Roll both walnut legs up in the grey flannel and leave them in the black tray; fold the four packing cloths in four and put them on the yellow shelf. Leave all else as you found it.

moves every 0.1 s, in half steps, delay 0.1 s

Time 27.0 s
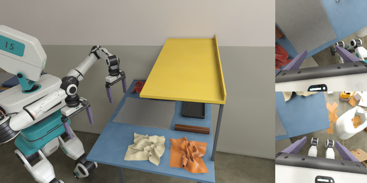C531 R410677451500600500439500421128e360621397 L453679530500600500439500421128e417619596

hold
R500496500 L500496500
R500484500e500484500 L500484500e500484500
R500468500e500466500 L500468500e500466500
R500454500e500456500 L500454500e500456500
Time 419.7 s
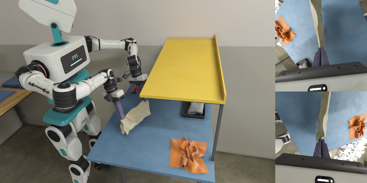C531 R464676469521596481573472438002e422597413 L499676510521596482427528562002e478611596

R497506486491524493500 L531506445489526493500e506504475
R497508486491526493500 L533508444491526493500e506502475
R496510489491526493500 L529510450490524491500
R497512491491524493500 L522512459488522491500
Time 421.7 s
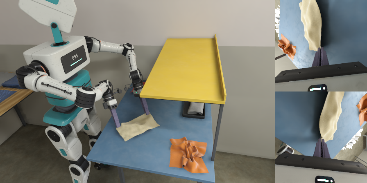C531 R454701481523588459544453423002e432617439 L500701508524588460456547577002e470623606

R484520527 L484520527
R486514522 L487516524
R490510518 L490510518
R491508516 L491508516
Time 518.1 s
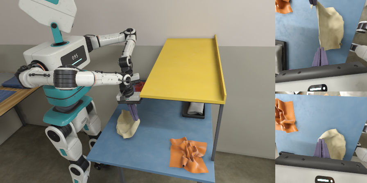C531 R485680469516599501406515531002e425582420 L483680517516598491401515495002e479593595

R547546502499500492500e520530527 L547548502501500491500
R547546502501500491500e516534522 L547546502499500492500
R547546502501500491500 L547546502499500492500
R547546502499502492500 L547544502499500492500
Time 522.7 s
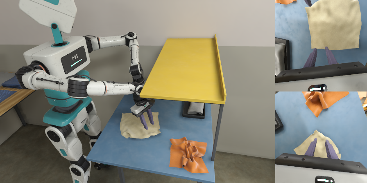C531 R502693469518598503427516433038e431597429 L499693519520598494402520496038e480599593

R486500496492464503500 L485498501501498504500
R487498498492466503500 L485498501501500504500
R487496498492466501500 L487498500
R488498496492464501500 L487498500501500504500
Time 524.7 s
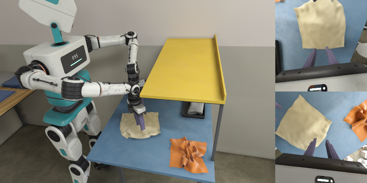C531 R490690466509600504551499414041e428595422 L487690519509600498400509495041e480598591

R490498497499464503500e499496498 L491498499501500504500
R492500496498464501500 L491498499501500504500
R492498496496464501500 L492498501
R490498497496466501500 L491500499501500504500
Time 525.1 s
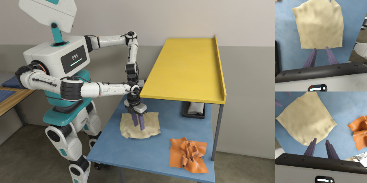C531 R488690465506600504573498432041e427595421 L485690519507600498400507496041e480598591

R490500497499466503500 L493500498
R492500494499464503500 L491500499501500504500
R492498494496464501500 L492498501
R492498496496464501500 L494498500501500502500
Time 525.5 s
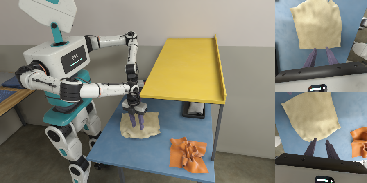C531 R486690465504600504587498451041e427596420 L483690518505600499400505496041e481598590

R492500496496464501500e501494502 L494498500501500502500
R494500496499464503500 L493500498501500504500e501496496
R495498498499464503500 L493500498
R494498496496468501500 L493500498501500502500
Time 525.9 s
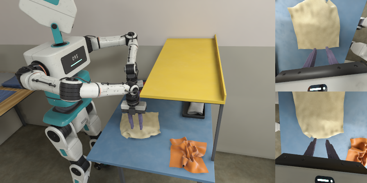C531 R484690464502600502598499480041e427595420 L482690518502600500400502496041e481598590

R492502496496472501500 L492502501
R497500497498478501500 L496500499501500502500
R497500497500486500500
R497500499500494500500
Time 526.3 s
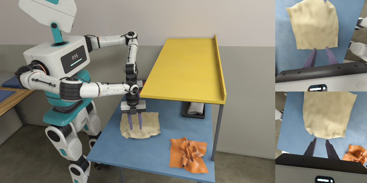C531 R483690463501600500600499501041e427595420 L480690518501600500400501496041e481598589

R500500500
hold
hold
R495500504500506500495 L505500502500506500495
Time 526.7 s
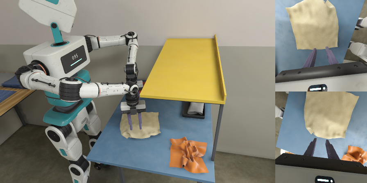C531 R483690463501600500600499504041e427595420 L480690518501600500400501496041e481598589

R488500508500512500500 L510500505500512500500
R482500510500518500500 L517500507501518502500
R477502514500524500500 L522500509501524502500
R475502519501528502500 L527500510500528500500
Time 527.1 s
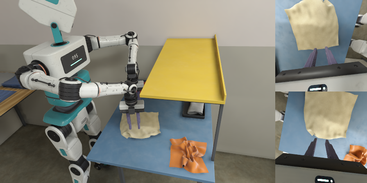C531 R480690464501600500600499496036e426595419 L482690519500600500400500504036e481598590

R474502522501532502500 L529502509500530500500
R474502524500532500500 L528502507500530500500
R476502523500530500500e504490505 L526502508500532500500
R478502527501530502500 L525502506500532500500
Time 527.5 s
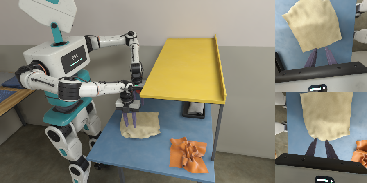C531 R475690469501600500596500473036e426594419 L488690521500600500403500526036e480598591

R476504529501532502500 L525504506500530500500
R478504529500532500500 L524504502500530500500
R480504528500530500500 L523504500500532500500
R481504530501530502500 L523504498500532500500e502494493
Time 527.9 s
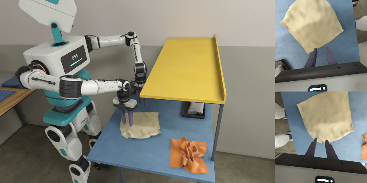C531 R471691474500600500589500454036e427593421 L493691522500600500411499545036e480598591

R481504530501532502500 L523504498500530500500
R483504531500532500500 L522502497499530498500
R485504535500530500500e512496521 L520504495501532497500
R485506541500530500500e514496527 L521504495501532496500
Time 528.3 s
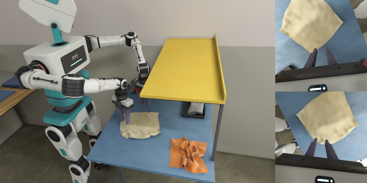C531 R466692481500600500573500432036e429593424 L499691522500600501426499567036e481598590

R485506543500532500500 L521506493502530495500
R487506549500530500500 L522506490502530495500
R489506553500530500500 L521506488502530495500
R491508554500530500500 L521508488502530493500
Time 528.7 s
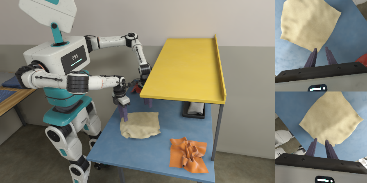C531 R463693491500600500556500417036e432593430 L503693520503600502444500583036e481599586

R492508556502530499500 L519508489502530493500
R494508555502532499500 L518510490502530495500
R494510551500532500500e513506544 L518510490502530495500
R495512546500530500500e513504542 L518512490502530495500
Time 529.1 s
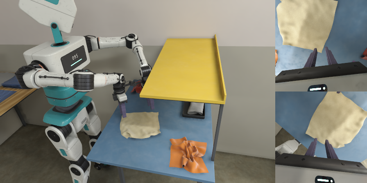C531 R461694501500600500538500407036e435596439 L507694518507600502462501593036e482600583

R494512542502530499500 L518512490500532494500
R493514534502530499500 L516514492500532494500
R497514527500528500500 L514516493502528495500
R498520518500520500500 L513520493502520499500
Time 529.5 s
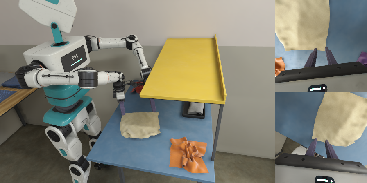C531 R460697511500600500515500401036e437598448 L511697516512599501485501599036e482601581

R498526511500512500500 L511526496501512502500e499510485
R499532509500508500500 L509532497499508503500
R498532507 L507532495499504503500
R498526505502502499500 L504526499501502502500
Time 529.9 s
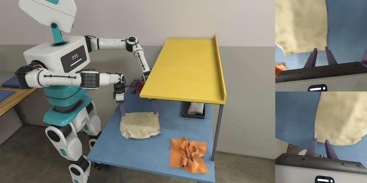C531 R459703515500600500500500400036e438602452 L514703514512599500500500600036e482604578

R498518501502502499500 L502518499501502502500
R499510498500502500500
hold
L502500499
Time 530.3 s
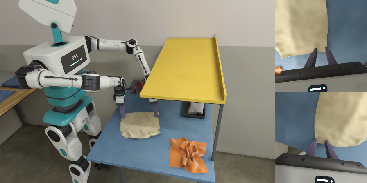C531 R459707515500600500499500400036e437605452 L514707514510600501501499600036e482607576

hold
hold
hold
R500506500 L500508500
R502512499 L500516500
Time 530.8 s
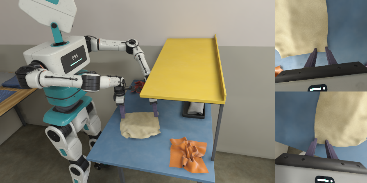C531 R459707516500600500499500400036e437605452 L514707514510599501501499600036e482607576

R500516500 L500518500
R500514500 L500516500
R500514500 L498516501500500500500
R500512500 L499514503
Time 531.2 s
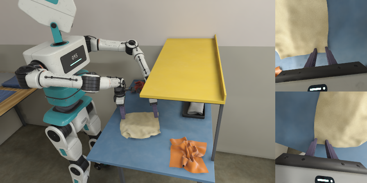C531 R459709515500600500499500400036e437606453 L514709514510599500501500600036e481608575

R500510500
R500508500 L498512501
hold
R500508500500500500495 L498510501500500500495
R500506500
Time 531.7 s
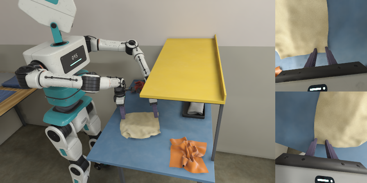C531 R459709515500600500499500400036e437606453 L514709514510599500501500600036e481608576

hold
hold
L499510503
R500508500
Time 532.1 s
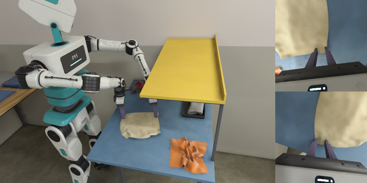C531 R459709516500600500499500400031e437606453 L514709514511599500501500600031e481608576

R500508500500500500495 L499510503500500500495
hold
R499508498500500500495 L499510503501500502495
hold
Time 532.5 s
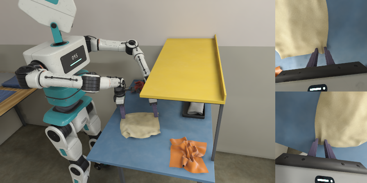C531 R459709516500600500499500400021e437606453 L514709514511599500501500600021e481608576

R501508497501500502495 L499510503500500500495
hold
R501508497500500500495 L499512503500500500495
hold
